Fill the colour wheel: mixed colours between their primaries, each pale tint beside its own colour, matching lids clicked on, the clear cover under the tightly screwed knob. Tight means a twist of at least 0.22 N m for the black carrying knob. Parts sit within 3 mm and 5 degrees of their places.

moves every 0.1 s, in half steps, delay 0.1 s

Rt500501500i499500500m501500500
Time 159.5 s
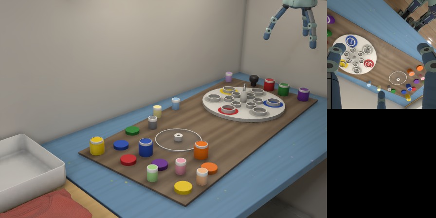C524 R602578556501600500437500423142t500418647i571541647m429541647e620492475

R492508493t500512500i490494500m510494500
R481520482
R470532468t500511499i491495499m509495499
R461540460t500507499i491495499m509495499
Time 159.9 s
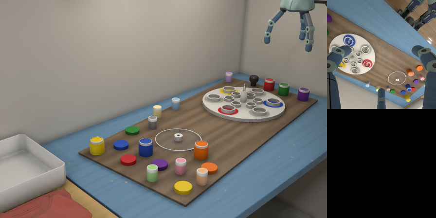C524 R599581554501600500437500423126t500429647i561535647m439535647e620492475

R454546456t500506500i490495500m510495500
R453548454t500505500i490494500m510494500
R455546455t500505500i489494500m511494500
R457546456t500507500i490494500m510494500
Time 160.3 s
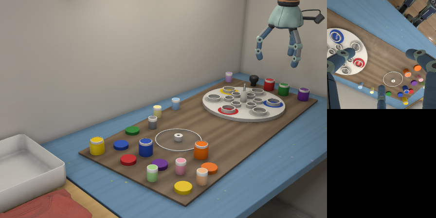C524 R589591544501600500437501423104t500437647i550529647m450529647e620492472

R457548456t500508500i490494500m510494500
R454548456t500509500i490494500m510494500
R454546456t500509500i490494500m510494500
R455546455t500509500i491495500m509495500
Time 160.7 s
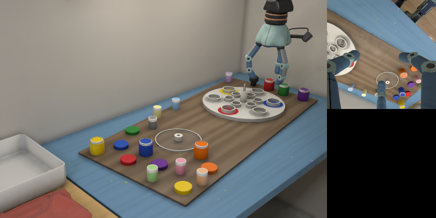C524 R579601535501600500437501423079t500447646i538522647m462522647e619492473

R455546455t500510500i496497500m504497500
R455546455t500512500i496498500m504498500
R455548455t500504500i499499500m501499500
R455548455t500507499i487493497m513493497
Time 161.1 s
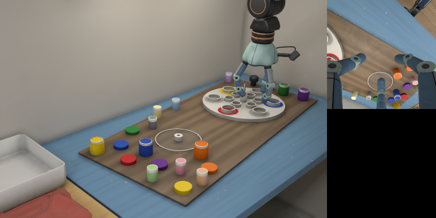C524 R569612525501600500437501423060t500459647i532518647m468518647e615494476

R455548455t500505500i499500500m501500500
R456546457t500511498i489494497m511493497
R454546456t500502500i505503501m495503501
R455546455
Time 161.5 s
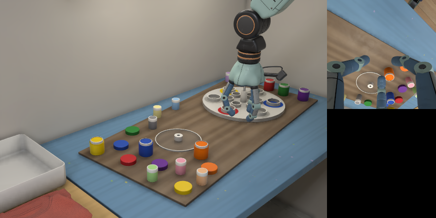C524 R559622515501600500437501423043t500467646i524514645m476514645e607496479

R457546456
R461542460t500498501
R467536466
R474528473
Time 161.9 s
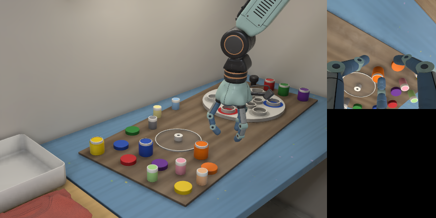C524 R550632506501600500437501422054t500465646i530518646m470518646e598500481

R484516484499500502500
hold
hold
hold
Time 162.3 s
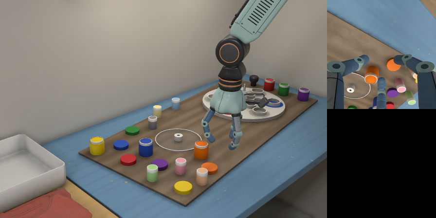C524 R547635503501600500437500423055t500464647i530518646m470518646e593503482

B505501500
B518503500
B533505500
R492504505 B540506500
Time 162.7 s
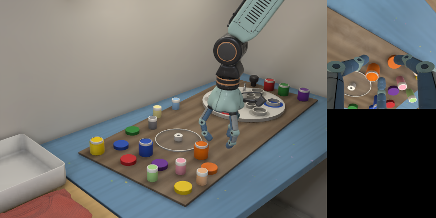C524 R543634505500600500437500422055t500464647i530518646m470518646e591502483

B536506500
B521504501
hold
hold
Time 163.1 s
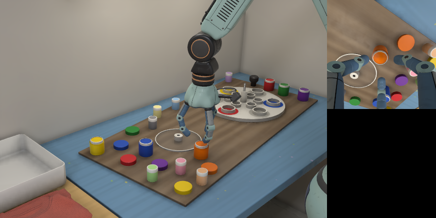C524 R530635513501600500437500422055t500464647i530518646m470518646e578503491

hold
hold
hold
hold
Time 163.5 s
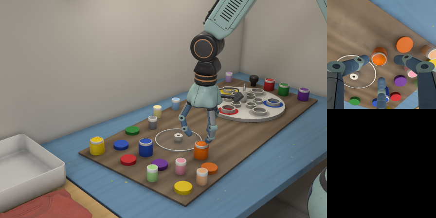C524 R532635512500600500437500422055t500464647i530518646m470518646e578503490

hold
R501516505
R500534512
R499546509
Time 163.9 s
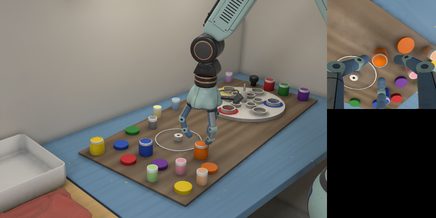C524 R532637512501600500437500422055t500464647i530518646m470518646e577503491

R501548503t500506500i495497500m505497500
R500536500t500503499i497498499m503498499
R500516500t500513496i485491495m515491495
R500506500t500505500i496498500m504498500
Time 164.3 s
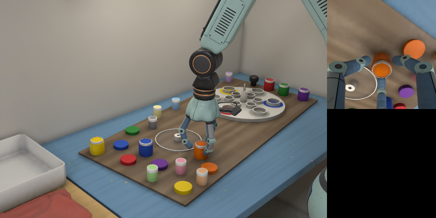C524 R532646513501600500437500422047t500468646i527516646m473516646e571508495

Ri498499501
R500500500t500504500i494497499m506497499
Rt500515493i480488490m520488490
Rt500525487i469482480m531482480
Rm529483481
R500494500i470482480m529483481
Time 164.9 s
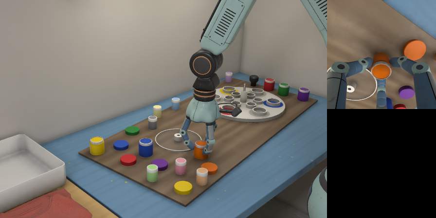C524 R532646513500600500437500422035t500474645i522513645m478513645e571508495

R499472502
R502448508
R509440536t500524488
R514446566500500500500
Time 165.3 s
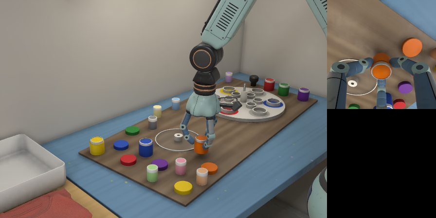C524 R532640514500600500437500422035t500474645i522513645m479513645e575505493

R516456586
R518464595
R521468598
R521470598
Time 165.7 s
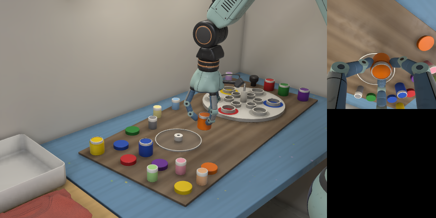C524 R536630531500600500437500422035t500474645i522513645m479513645e581503496

R519470597
R520470600
R521478598i470481480m529484482
R520488600
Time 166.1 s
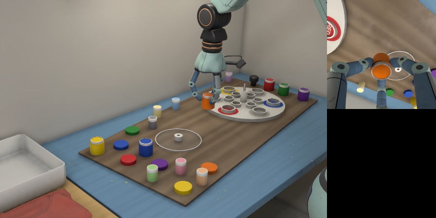C524 R540623553500600499437499422035t500474645i522513645m479513645e583505503

R518506599
R519522597
R519528597
R521528598
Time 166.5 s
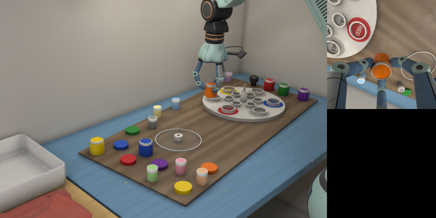C524 R544624575500600499437499422035t500474645i522513645m479513645e582512515

R520530596
R520530596
R517528592
R515528581
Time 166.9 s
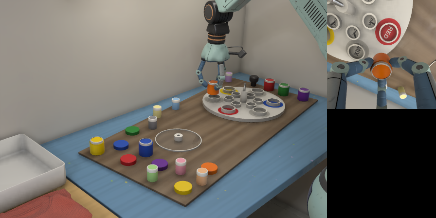C524 R549630596500600499437499422035t500474645i522513645m479513645e581525529

R511528560
R509528540i470480479m528484483
R503518518
hold
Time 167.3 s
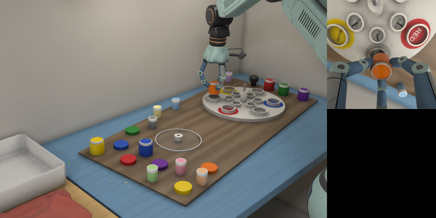C524 R552636610500600499437500423035t500474645i522513645m479513645e582536539

R500498500502500501500
hold
R499500502
R499504502
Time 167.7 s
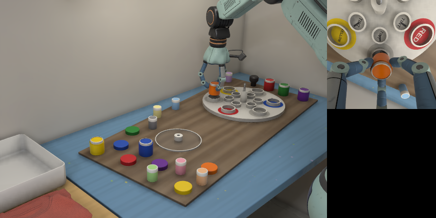C524 R552637611500600500437500422035t500474645i522513645m479513645e582537539

R501508503
R501510505502500501500
R502510504
R502512501
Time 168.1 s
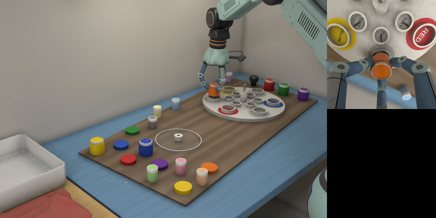C524 R552638612500600500437500422035t500474645i522513645m479513645e582538539

R500512500
R498510499
R500510500
R500512500
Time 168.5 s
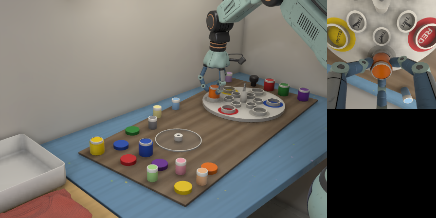C524 R552641612500600501437500422035t500474645i522513645m479513645e581539540

R500510500t500518492i477485487m520488490
Rt500505498i493495497m506496498
R500502500t500499500i501500500m499501500
Rt500497500i503501500m498502500
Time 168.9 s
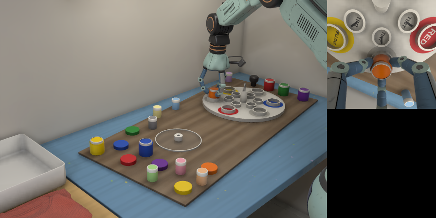C524 R552643612500600501437500422036t500474645i522513645m478513645e581540540

Rt500496500i504502500m497502500
hold
Rm497502500
Rt500498501i502502501m496502501
